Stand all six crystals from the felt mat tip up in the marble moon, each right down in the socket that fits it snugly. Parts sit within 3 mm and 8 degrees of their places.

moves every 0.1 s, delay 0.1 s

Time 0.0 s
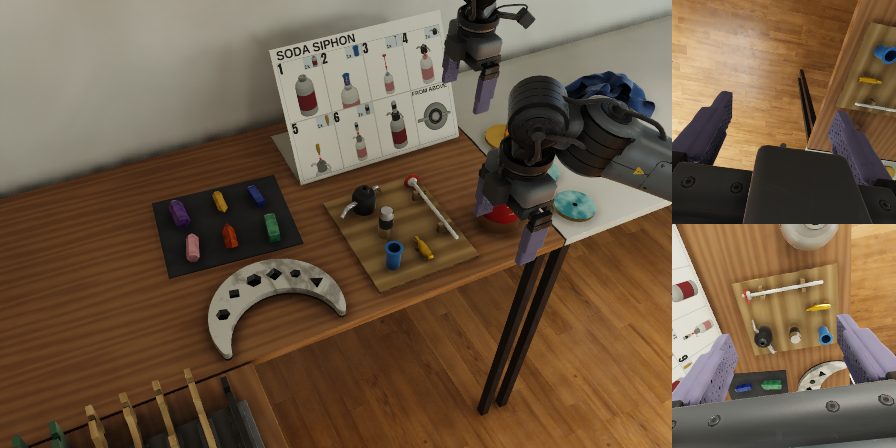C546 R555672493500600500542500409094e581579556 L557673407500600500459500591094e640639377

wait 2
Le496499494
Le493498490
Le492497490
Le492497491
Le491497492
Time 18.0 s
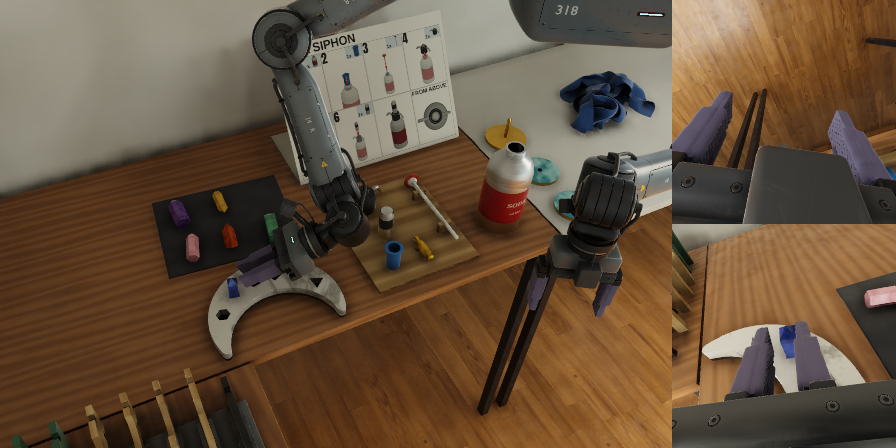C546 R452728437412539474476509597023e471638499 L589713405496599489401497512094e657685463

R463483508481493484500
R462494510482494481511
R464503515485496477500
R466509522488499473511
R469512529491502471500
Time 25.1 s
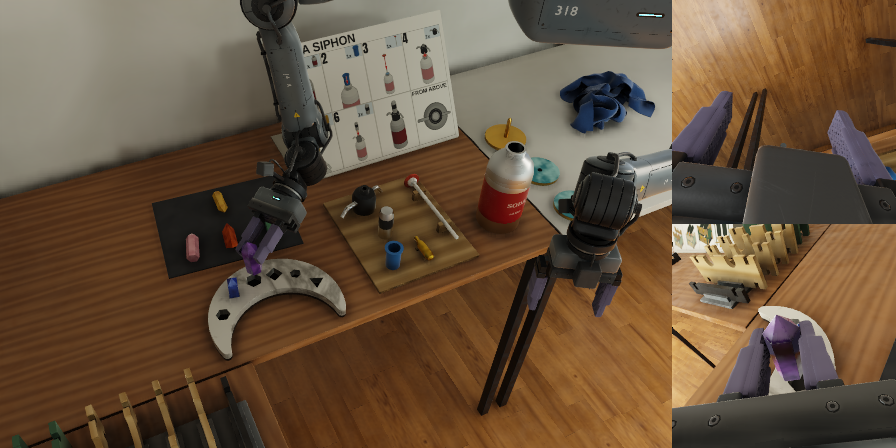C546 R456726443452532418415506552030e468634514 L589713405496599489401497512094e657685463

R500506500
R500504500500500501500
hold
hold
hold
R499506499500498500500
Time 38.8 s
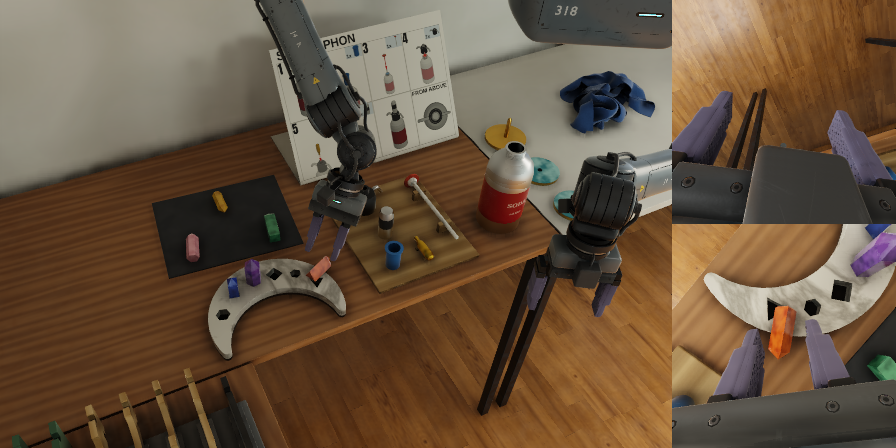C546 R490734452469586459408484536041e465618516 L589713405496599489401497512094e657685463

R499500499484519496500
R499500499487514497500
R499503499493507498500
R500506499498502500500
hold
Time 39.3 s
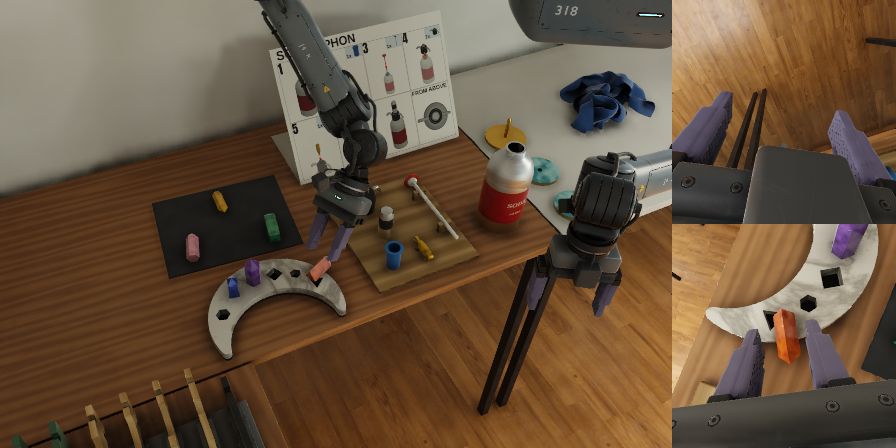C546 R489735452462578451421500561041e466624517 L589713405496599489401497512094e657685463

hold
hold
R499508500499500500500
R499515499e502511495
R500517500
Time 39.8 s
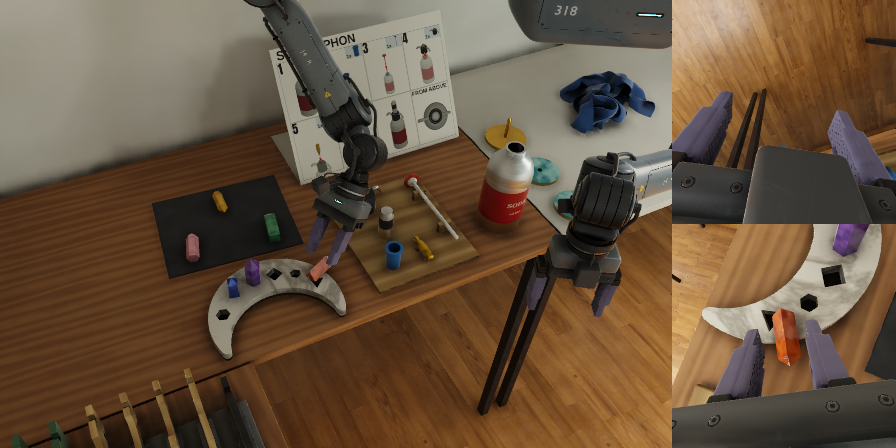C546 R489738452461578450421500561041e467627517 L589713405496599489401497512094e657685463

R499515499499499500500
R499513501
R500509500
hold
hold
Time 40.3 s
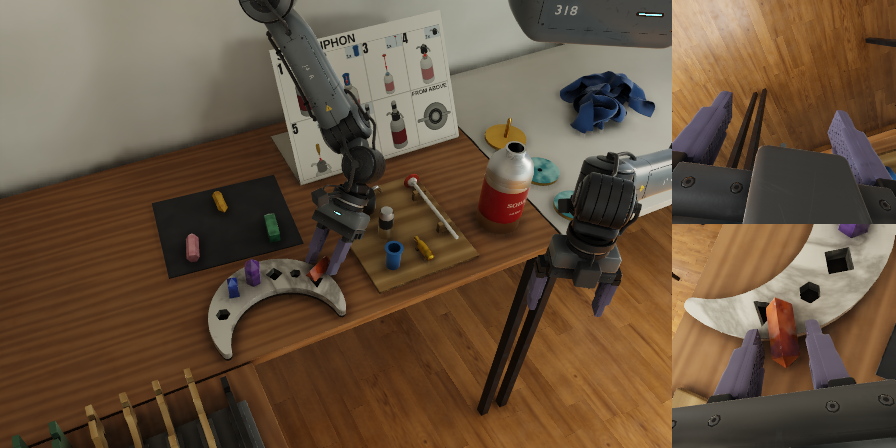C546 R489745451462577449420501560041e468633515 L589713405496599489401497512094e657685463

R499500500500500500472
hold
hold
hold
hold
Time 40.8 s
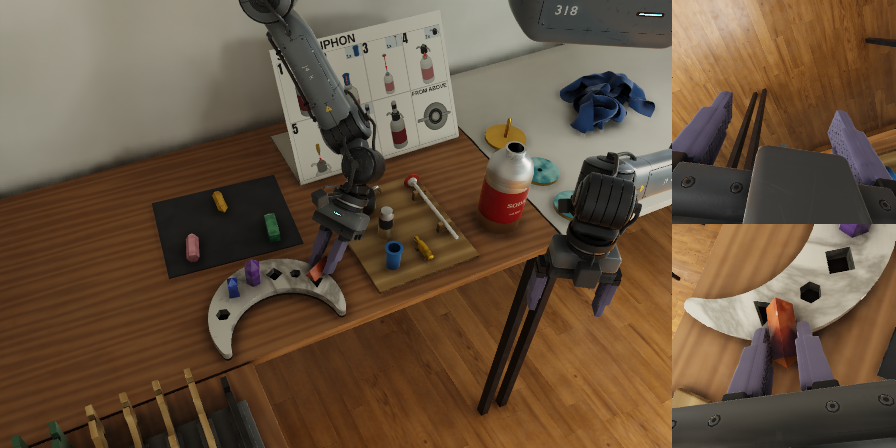C546 R489745451462577449420501560025e468633515 L589713405496599489401497512094e657685463

hold
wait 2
R500494500
R500488500500501499500
R501488500498503492500
R502490499496506485500
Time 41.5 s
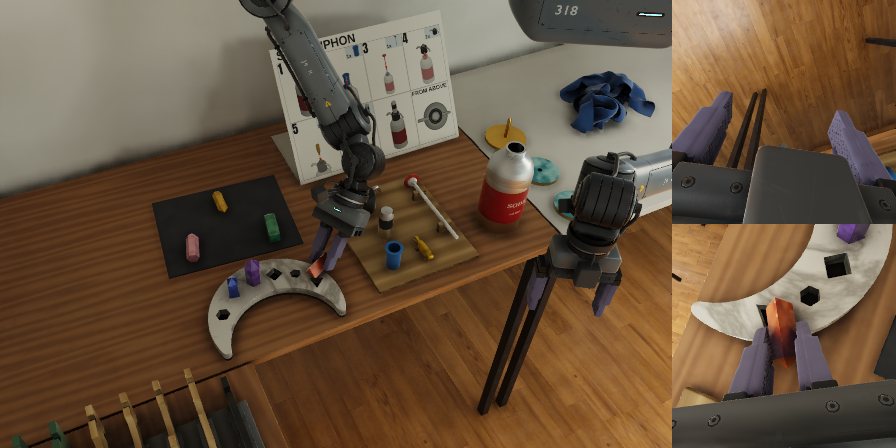C546 R489741451465578449422505562024e467628516 L589713405496599489401497512094e657685463

R502490498495509479500
R501490496495510475500
R500490496497511474500
R500490496498511474500
R500490495499511473500
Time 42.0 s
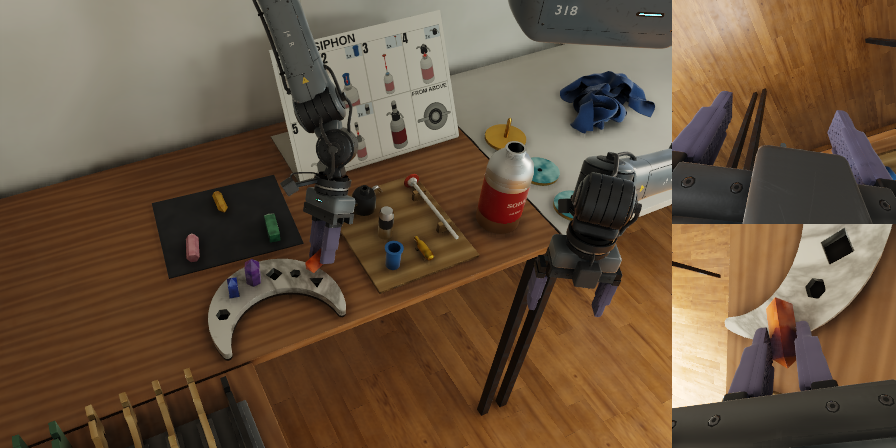C546 R490735449492585447447541574024e465613519 L589713405496599489401497512094e657685463

R499491493501512474500
R498492493503512474500
R498493493504512474500
R498494494505511474500
R499495494506511475500
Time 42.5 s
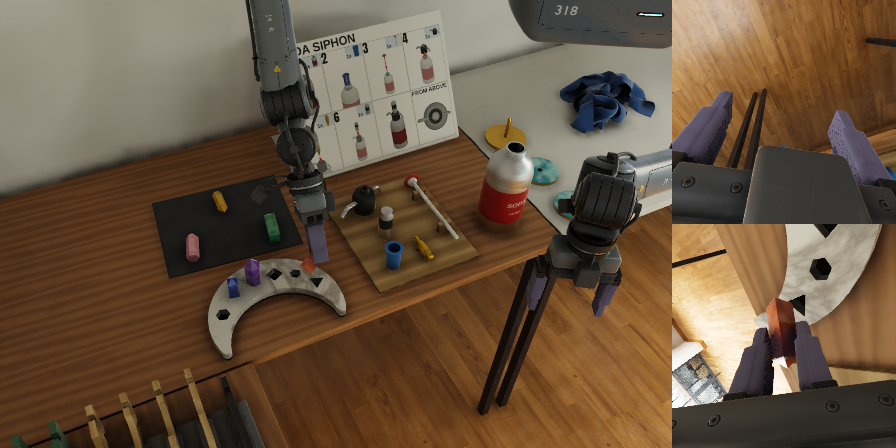C546 R489731446524583450490553584024e465608520 L589713405496599489401497512094e657685463

R499495494508511475500
R499496494510511475500
R499497495511510476500
R500498496512509476500
R501499497513509476500
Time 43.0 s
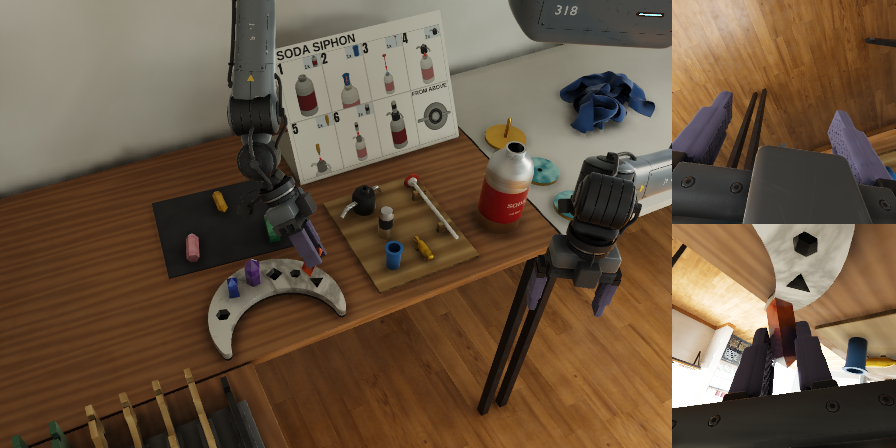C546 R488729443549576457525534590024e465612518 L589713405496599489401497512094e657685463

R501500498514508478500
R502500499513506482500
R502501500510505486500
R501504500505502492500
R500506501
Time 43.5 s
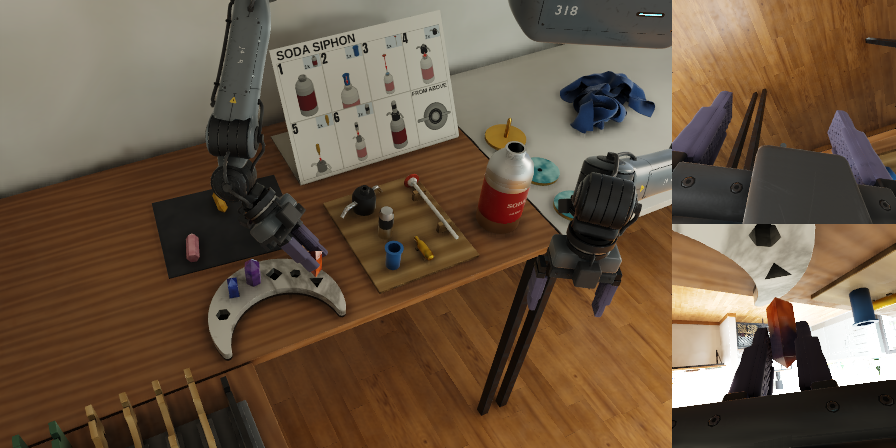C546 R489730443569564466544501590024e466622513 L589713405496599489401497512094e657685463

R500505500500500500500
hold
hold
hold
R500506500501500500500
R501511501
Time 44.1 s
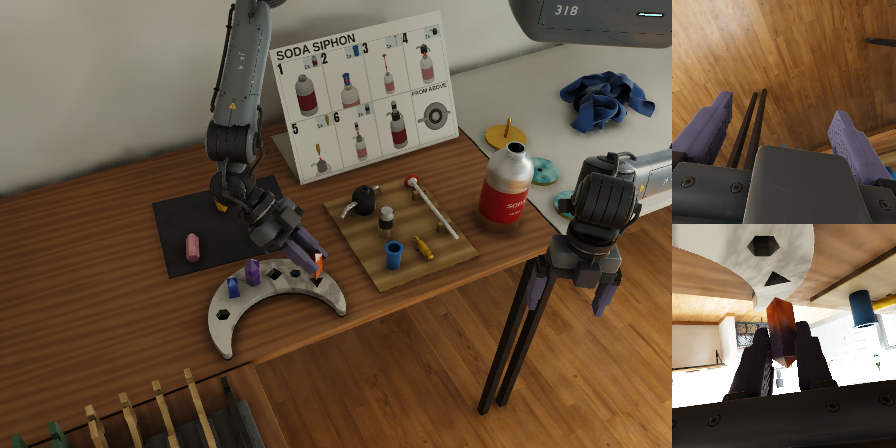C546 R489731443570563466543501590024e466624512 L589713405496599489401497512094e657685463

R502511501
R500508501
R499506500
R500506500
R501507501
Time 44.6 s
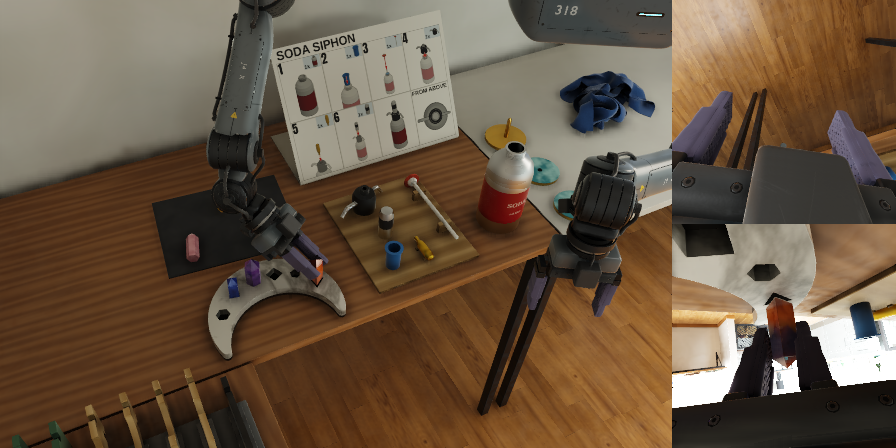C546 R489737443570563467543500590024e467629510 L589713405496599489401497512094e657685463

R501507502
R501505502501500501500
hold
hold
R501507503
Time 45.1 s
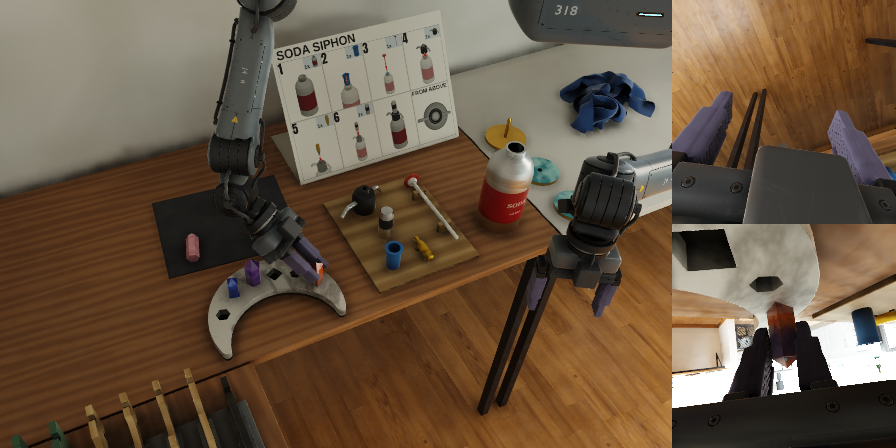C546 R489738443570563466543500590024e467630510 L589713405496599489401497512094e657685463

R501511504
R501512504
R502513504502500501500
R502512505
R502511506
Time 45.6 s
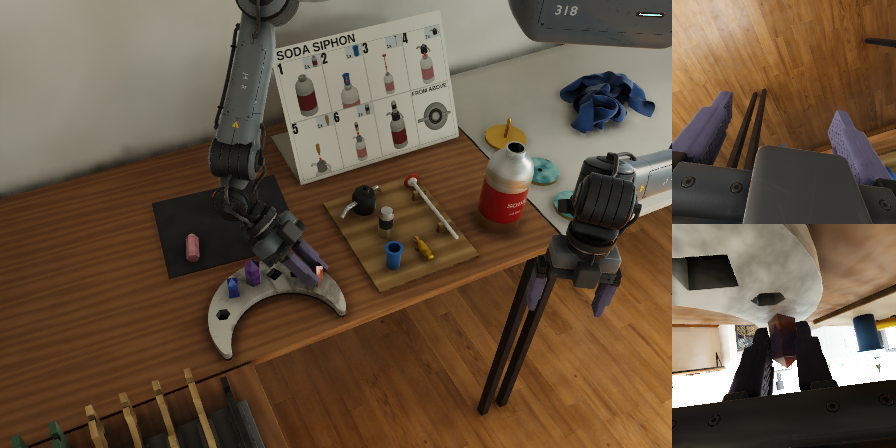C546 R489741443570563466543500590024e468632509 L589713405496599489401497512094e657685463

R502512506502500502500
hold
hold
R501506503502500501500
R500501501501500500510
R500500500500501500507
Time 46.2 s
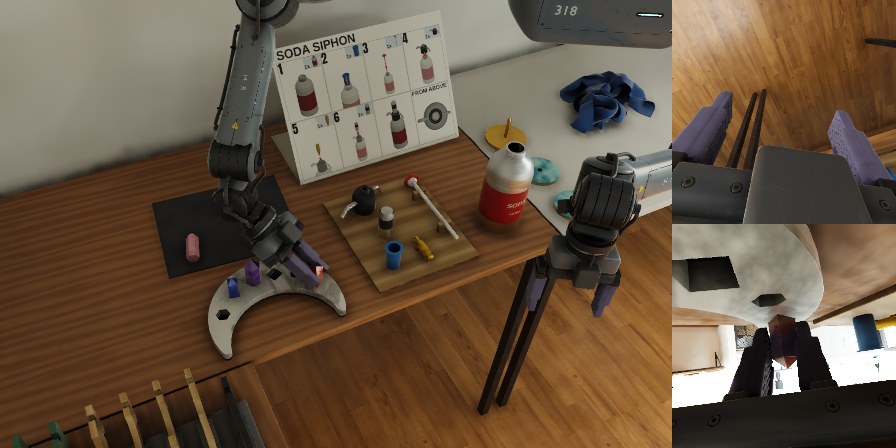C546 R489741443570563467543500590024e468632509 L589713404496599489401497512094e657685463

hold
R500500500501500501500
hold
hold
hold
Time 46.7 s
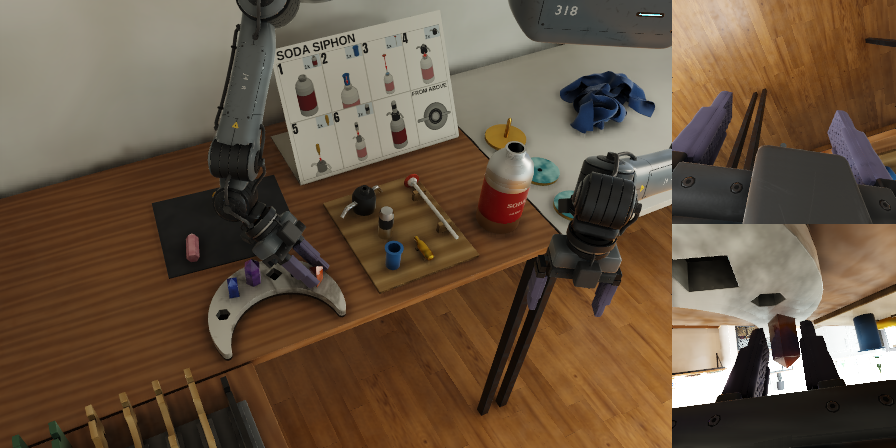C546 R489741443570563467544499590031e468632509 L589713405496599489401497512094e657685463

hold
R496496502
R491492504
R486488507
R483487509500501500500
R482487512504507503500
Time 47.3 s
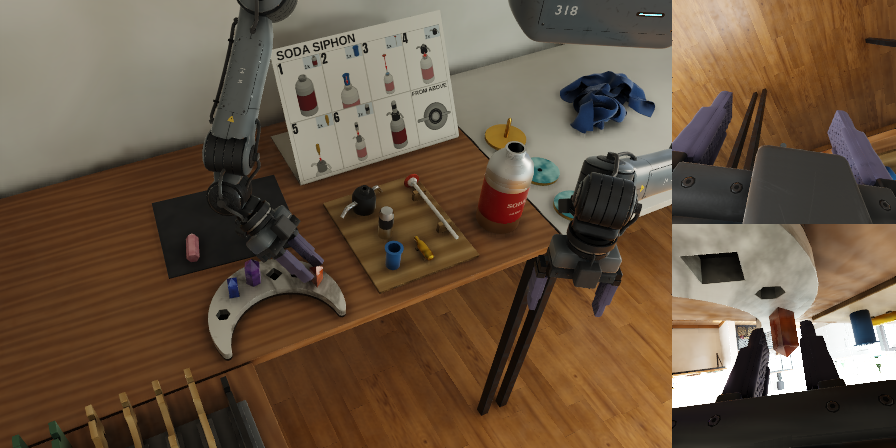C546 R485737445570563467544499590031e467629510 L589713405496599489401497512094e657685463

R481488518509515506503
R479488531510520508500
R477489542510522508506
R477492547509523507500e501460516
R478497548507524507500
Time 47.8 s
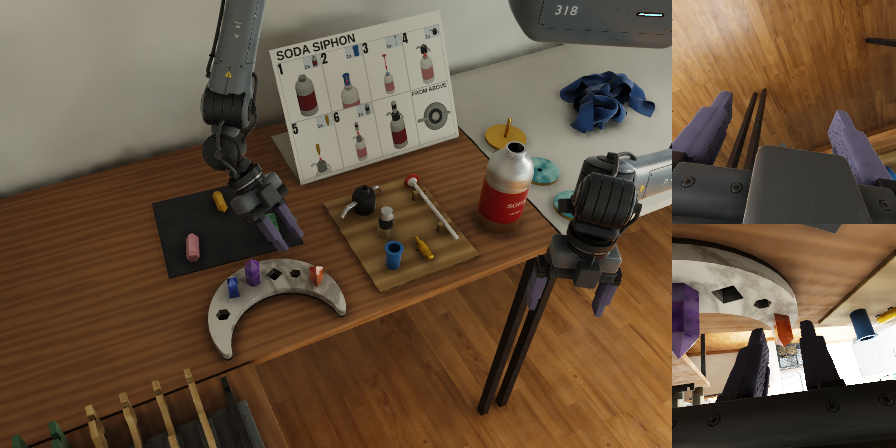C546 R474731459551576460568494573031e465609519 L589713405496599489401497512094e657685463

R479503547506525507500
R481508545506526507500
R487512530504523506500
R493514515503518505500
R497512505501510503500
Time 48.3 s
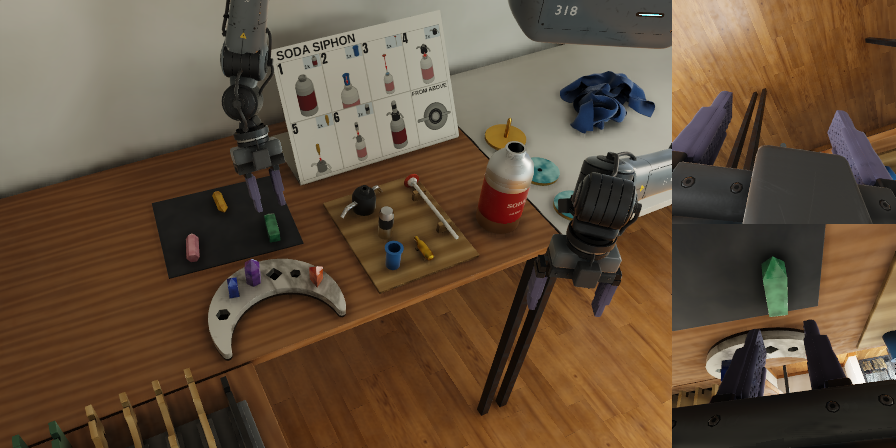C546 R463733482519586452594498534037e466598524 L589713405496599489401497512094e657685463

R499509501500503501500
hold
R500501500
hold
hold
R500509500
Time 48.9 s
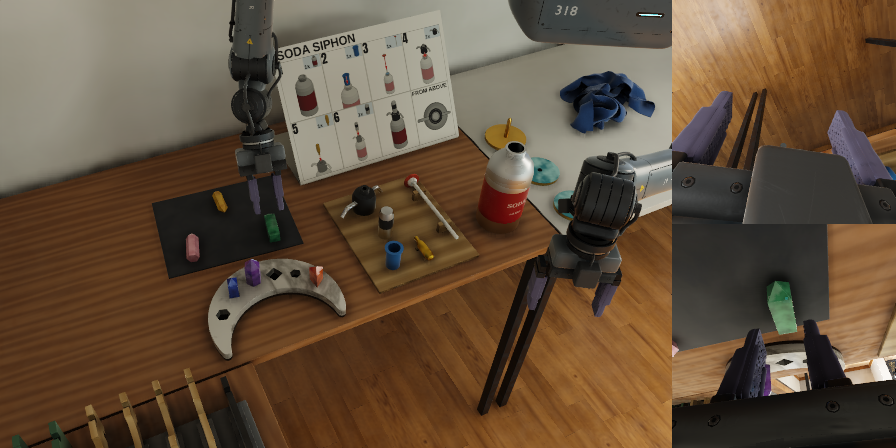C546 R462737483512587452597500525037e466601524 L589713405496599489401497512094e657685463

R501517500
R502520499
R501518499
R500514500
R500510501
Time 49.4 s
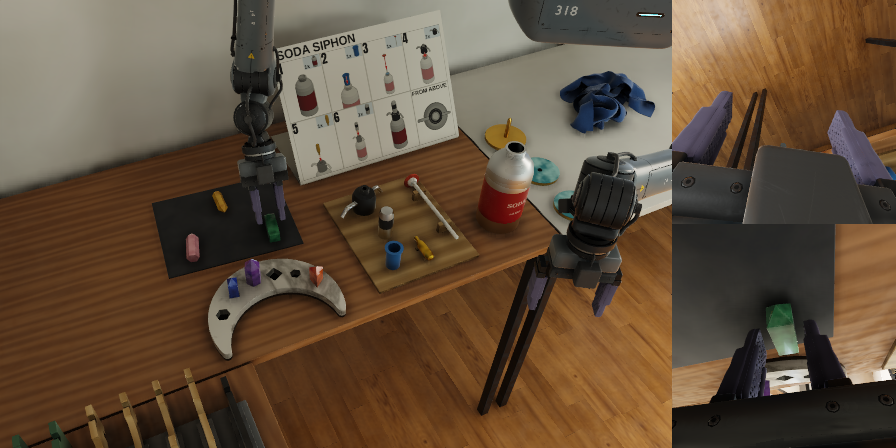C546 R463745483513587452597500525037e465609522 L589713405496599489401497512094e657685463

R500505500
hold
hold
R500500500500501500472
hold
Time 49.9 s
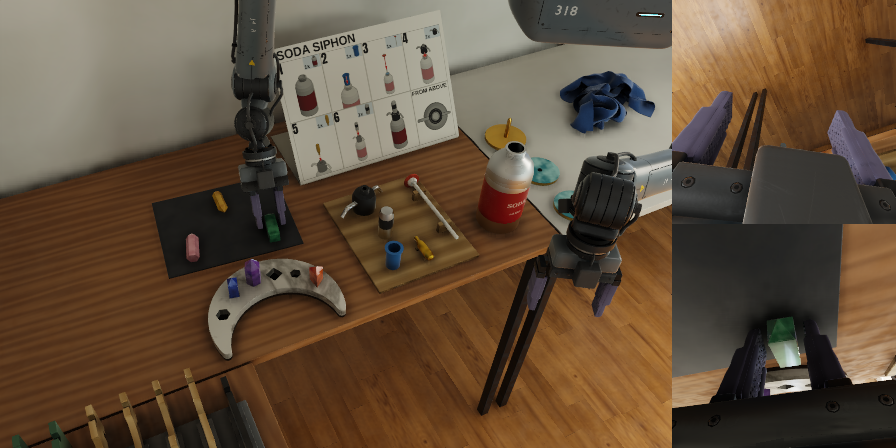C546 R463747483512587452597500525037e465612522 L589713405496599489401497512094e657685463

hold
hold
hold
hold
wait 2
R500494500
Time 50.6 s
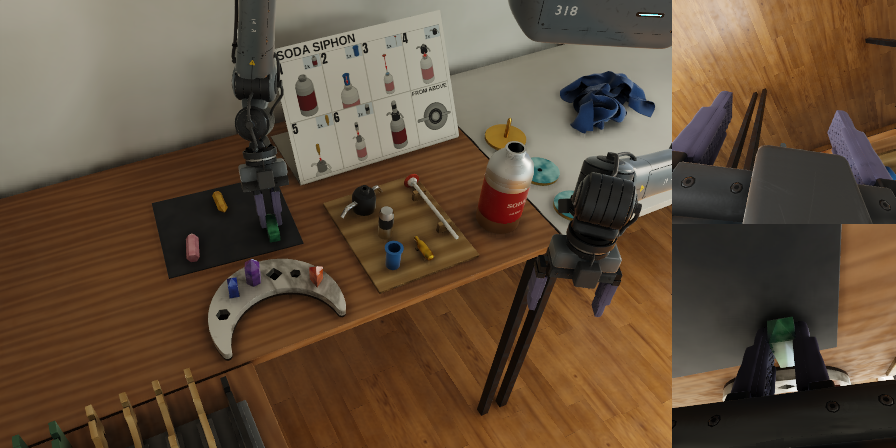C546 R463747483512587452597500524021e465612522 L589713405496599489401497512094e657685463

R500488500500499501500
R498486499498494506500
R498485497496488512500
R499484495494484517500
R500483492494481520500
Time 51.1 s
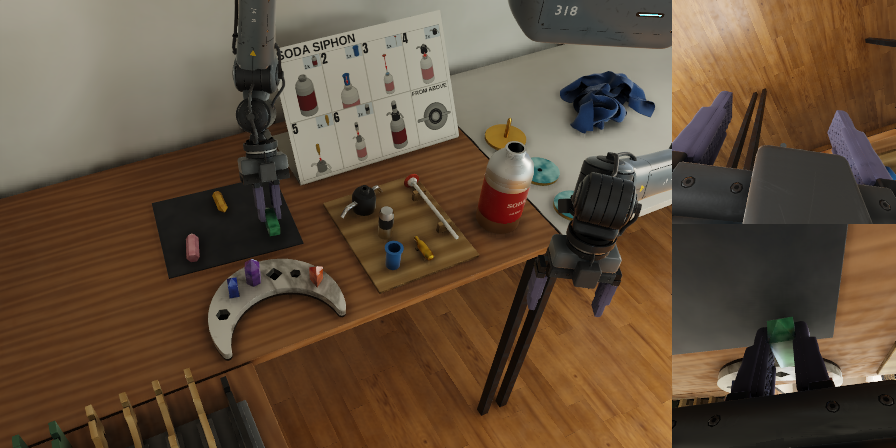C546 R463741483509586450594510533021e465606523 L589713405496599489401497512094e657685463

R501483489495481521500
R501484486496481521500
R501486485496481522500
R502487483497481523500
R502488482498482523500
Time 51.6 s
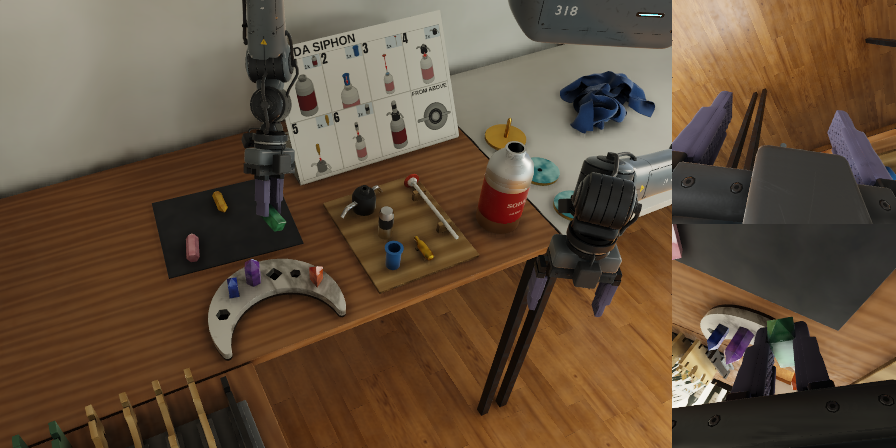C546 R463733476494582443564547561021e466601523 L589713405496599489401497512094e657685463

R502489481499482523500
R503490480500483524500
R503491479500483524500
R503493480501484524500
R503494480502484524500
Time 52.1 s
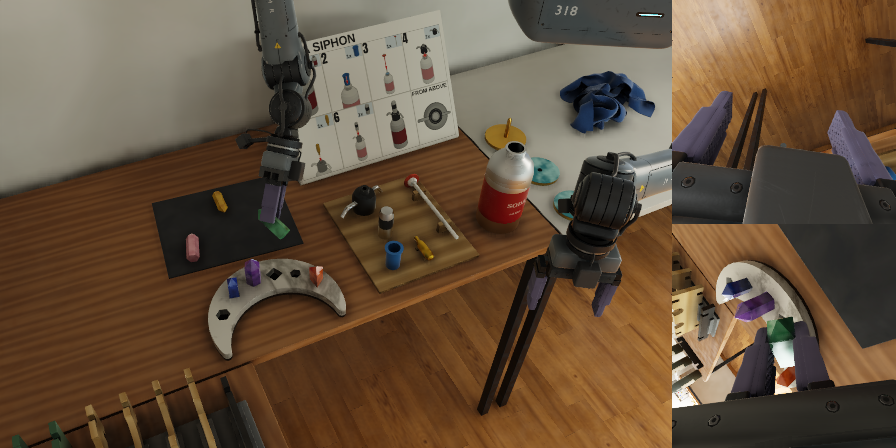C546 R464726464477574436508567574021e465603522 L589713405496599489401497512094e657685463

R503496480503484525500
R503497480504485525500
R503498482505486525500
R502499483506486526500
R501501485506486526500
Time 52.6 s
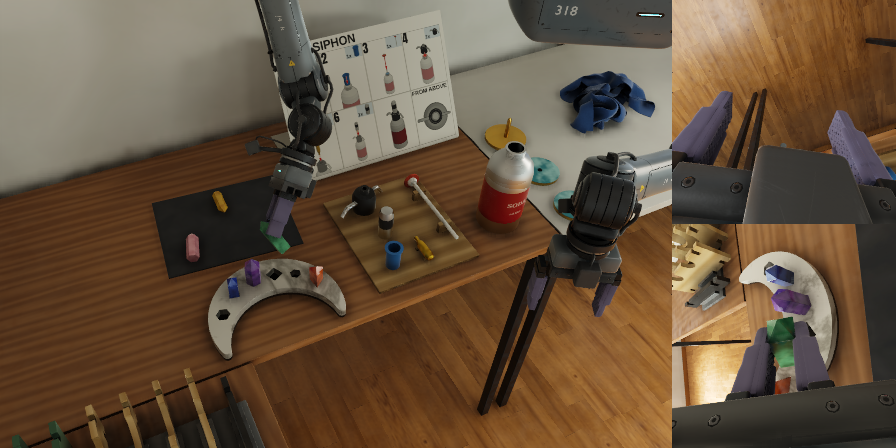C546 R466724455464565433461555574021e465610521 L589713405496599489401497512094e657685463

R501502487507487525500
R501504490508488526500
R501505492508489525500
R501505496508491521500
R499505499506493517500
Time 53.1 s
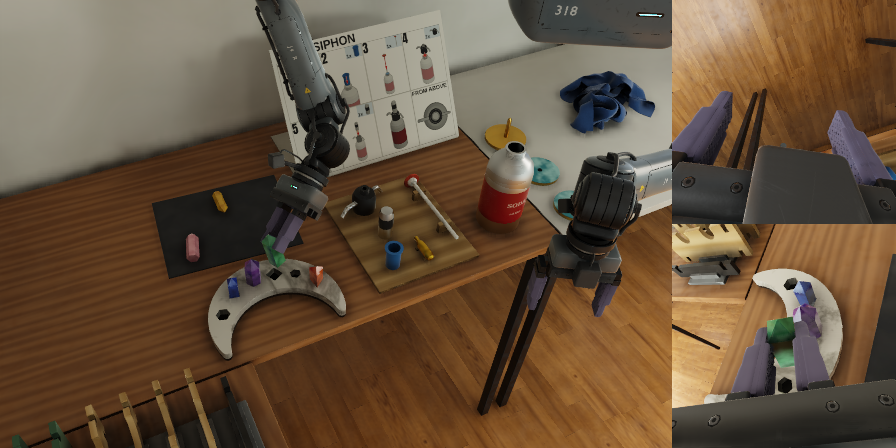C546 R467726448451554431426516565021e466625518 L589713405496599489401497512094e657685463

R499506500503496510500
R500506499
R500504499
hold
hold
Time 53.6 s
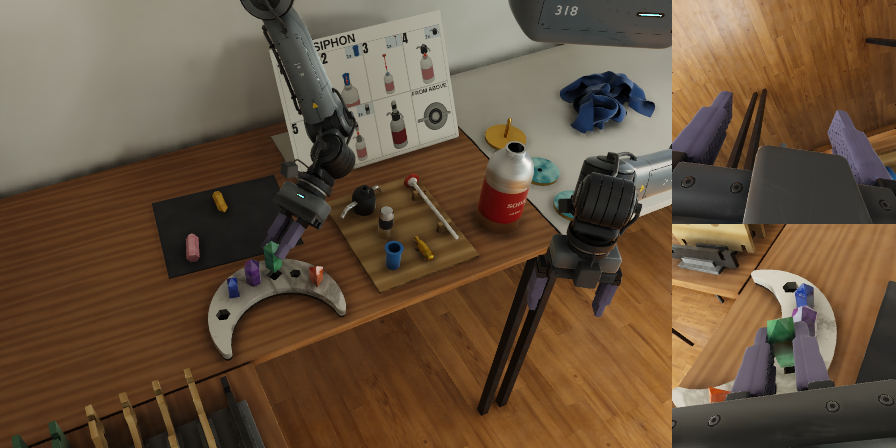C546 R466729447447550431421500561021e468632517 L589713405496599489401497512094e657685463

R499505500
R499511501500501500500e502508495
R500511501
R500508500
R500506500
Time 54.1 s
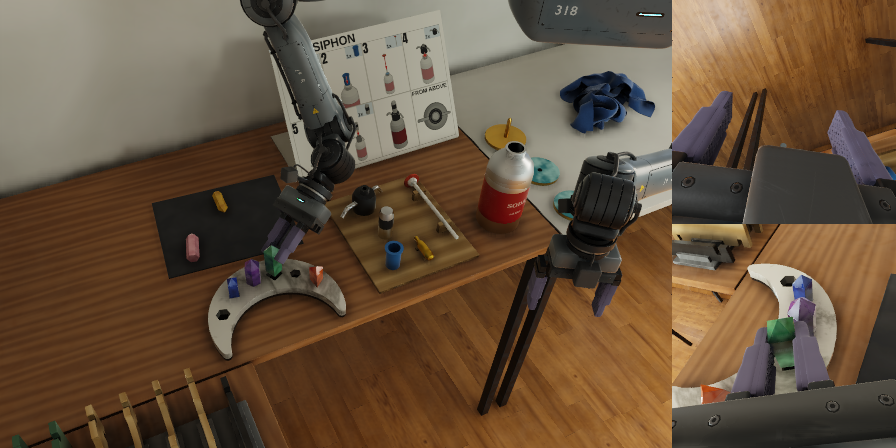C546 R466733448447550431421500561021e469635516 L589713405496599489401497512094e657685463

R501506500
R501507501501500500500
R502507502501500499500
R502506502
hold
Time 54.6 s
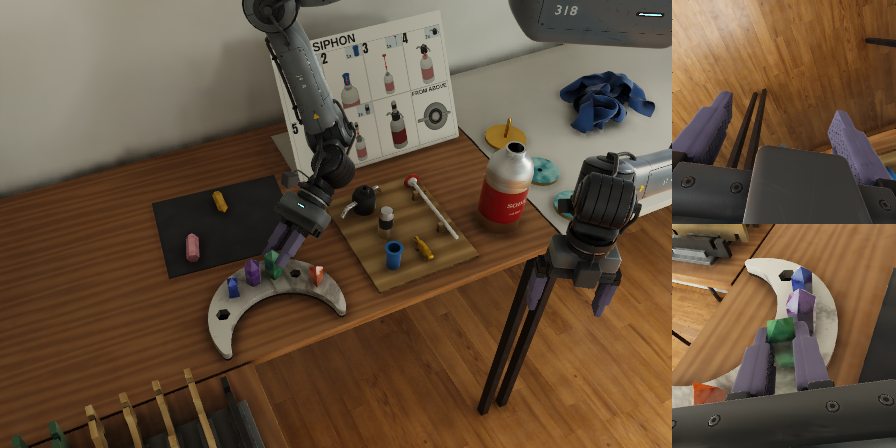C546 R466735448447550431421501562021e469637515 L589713405496599489401497512094e657685463

hold
R504509503503499499500
R505513503503499498500
R505515504
R505517504
R506516504504500498500
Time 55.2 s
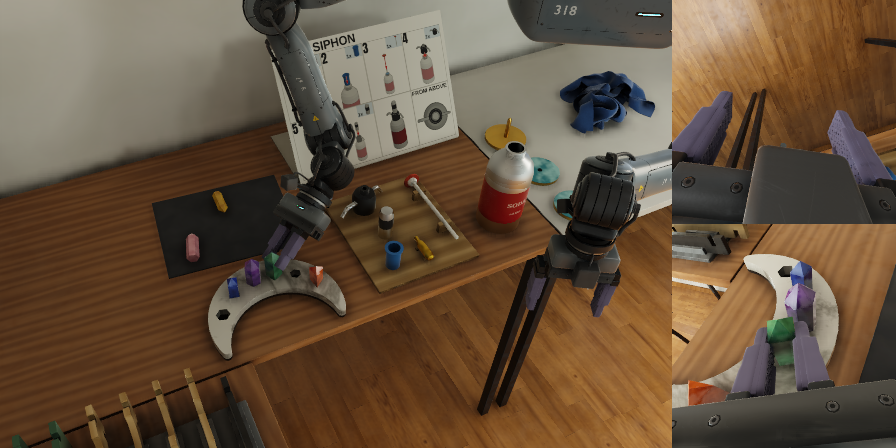C546 R466737448447550431421501561021e470639515 L588713405496599489401497512094e657685463

R507514505
hold
hold
hold
R504508503502499499500
R501502501501499500510
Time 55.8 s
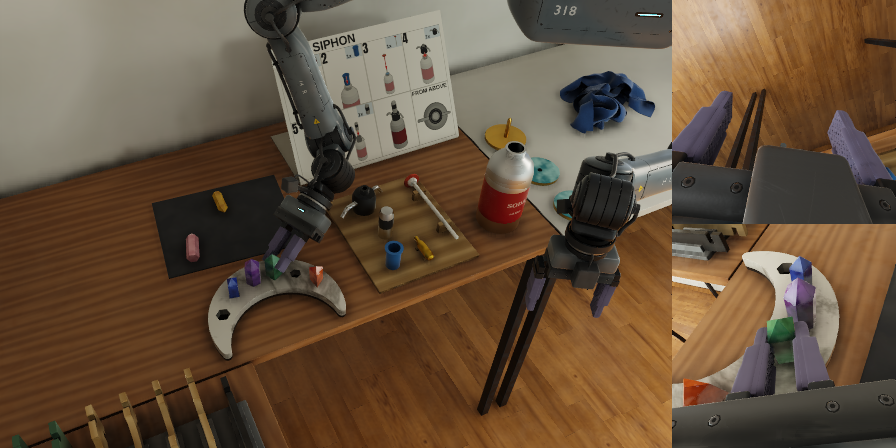C546 R466738448447550431421501562021e470640515 L588713404496599489401497512094e657685463

R500501500501500500506
hold
hold
hold
hold
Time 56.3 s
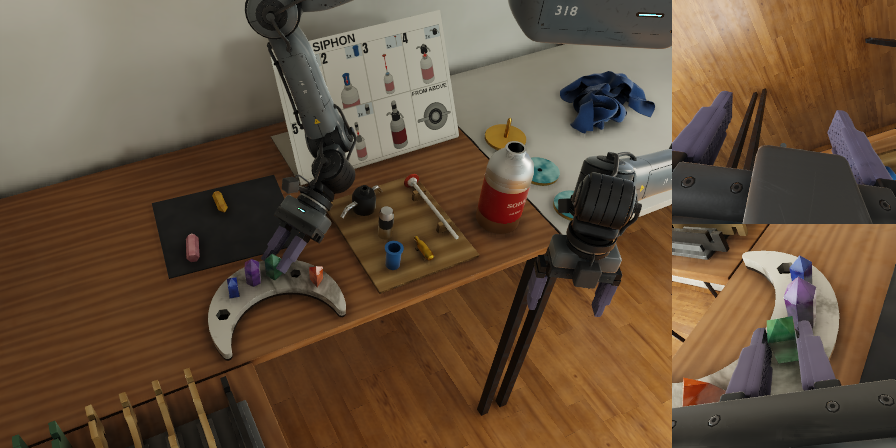C546 R466739448447550432421500561027e470639515 L589713405496599489401497512094e657685463

R500499500
hold
hold
hold
R502497503
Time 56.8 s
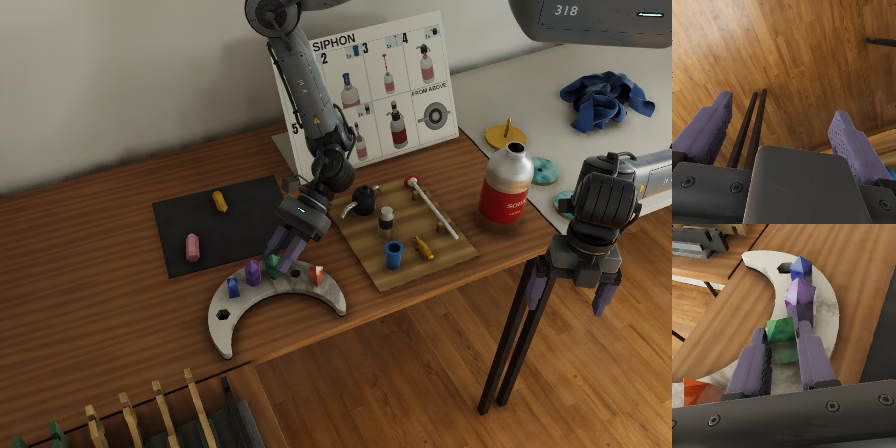C546 R466738448447550432421500561027e470639515 L589713405496599489401497512094e657685463

R505494507
R507491510
R508489511501500500500
R505492512508499502500
R501495512517497504500
